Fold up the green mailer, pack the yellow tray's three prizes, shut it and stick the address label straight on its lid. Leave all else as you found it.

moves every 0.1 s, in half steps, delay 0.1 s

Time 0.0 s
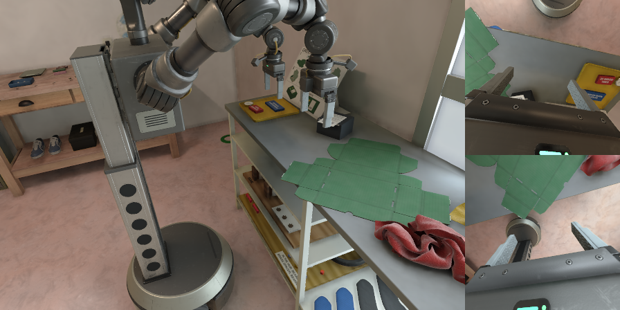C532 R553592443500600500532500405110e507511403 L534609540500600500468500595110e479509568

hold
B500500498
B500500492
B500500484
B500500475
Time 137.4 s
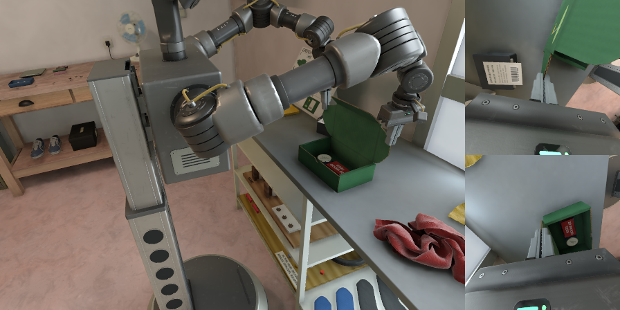C532 R613620449498599512402500482001e572534397 L582620520507599490419500441002e523530552

R464500505500578502500 L480500470500420500500
R467500509500578502500 L483500468500420500500
R467500513500580502500e500498498 L487500467500420502500
R468500517498578500500 L491500465500422502500
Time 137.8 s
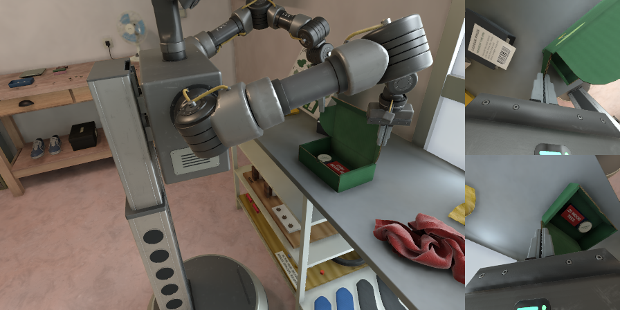C532 R607620449504599511406500533001e573536390 L578620514511599495460500408002e523532553

R471500522498578500500 L495500464500422500500
R475500526500578500500 L501500465500422500500
R477500525502576500500e498502531 L505502465502426498500e519496451
R474506518507562491500e499498510 L498506468503440490500e510484458
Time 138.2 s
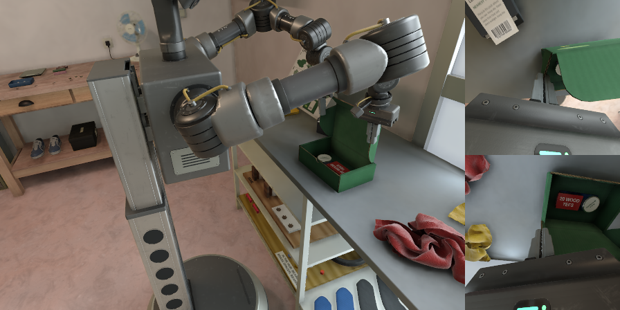C532 R601620453509599508436500577001e573536393 L577620508512599502512500401002e527534548

R471514506511540480500 L484514474507460479500e504484473
R467520494514520470500 L473522480514478468500
R466526489517508461500 L468528484517492461500
R468532486517502459500 L468532486519500459500e513500460
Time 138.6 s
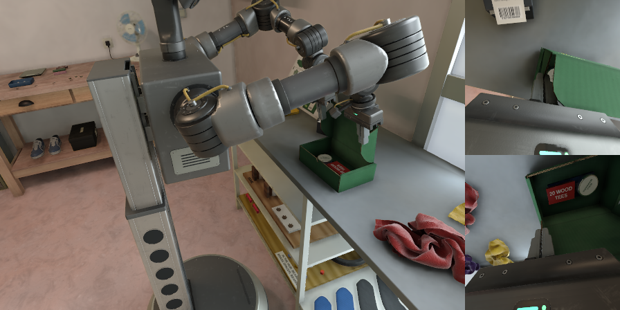C532 R596623455524597510463500593001e573536391 L575622502524597511543500410002e528531541

R468534486517500459500 L468534486519500459500e516488427
R472536488517500459500 L470538488519500459500e525498400
R474536487517500459500 L472538490519500459500e527510371
R481532491513500466500e501520563 L479534491517500465500e524520364
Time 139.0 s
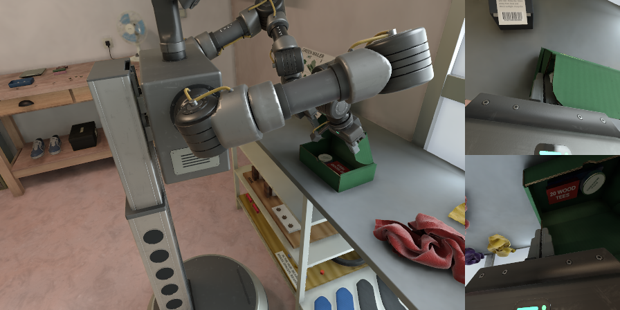C532 R589629453551583521464499593001e575541389 L569629500550583522543498410002e531531529

R485526494511500474517e494504574 L485526496513498474500e513522377
R492514499506500485500e493496553 L492516499508498485500
L496506501
hold
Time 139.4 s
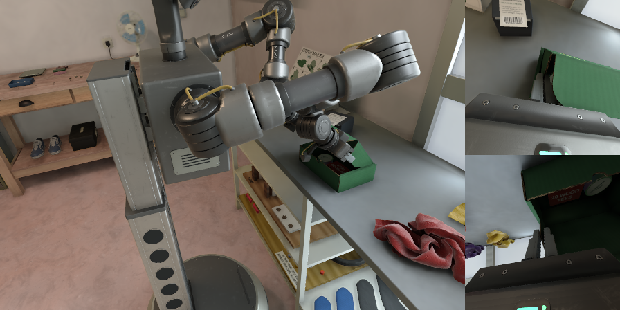C532 R586634451566570528463498593016e574544401 L566634498565570529542498409002e535534507

hold
hold
hold
R489496495497500508500
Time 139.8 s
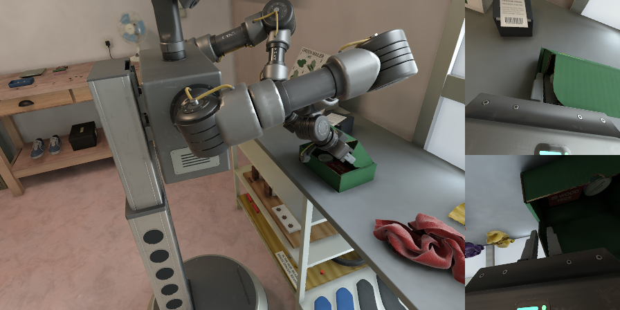C532 R586634451566570528463498593018e574544402 L566634498565570529542498409002e535535506

R479494491494498515500
R468492486491498521500
R463494483489498526500
R473494478489500526500
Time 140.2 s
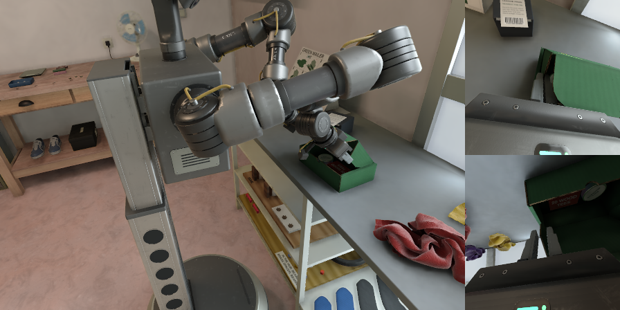C532 R583633450560576526462498593018e574541398 L566634498565570530542499409002e535535506

R489494467493500521500
R516490441495502519500
R534484423499508520503
R538468438508528527500e482480385
